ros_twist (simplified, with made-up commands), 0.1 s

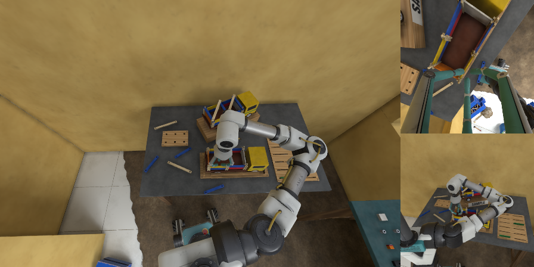R 370 -195 983, 1 0 -100, -97 24 -1, 17, tips 0 -15 199, 13 8 199, -13 7 199. Base. Camera 105 -26 1811, 48 -13 -87, -26 -97 0

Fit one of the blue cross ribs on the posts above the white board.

twist: {linear: {x: 0.003, y: 0.002, z: 0.006}, angular: {x: 0.00, y: 0.00, z: 0.00}}
gripper: {position: 0.017}
thumb: {thumb_x: 0.000, thumb_y: 0.000, thumb_z: 0.000}
index: {index_x: 0.000, index_y: 0.000, index_z: 0.000}
middle: {middle_x: 0.000, middle_y: 0.000, middle_z: 0.000}
cmd_vel: {linear: {x: 0.000, y: 0.000}, angular: {z: 0.00}}
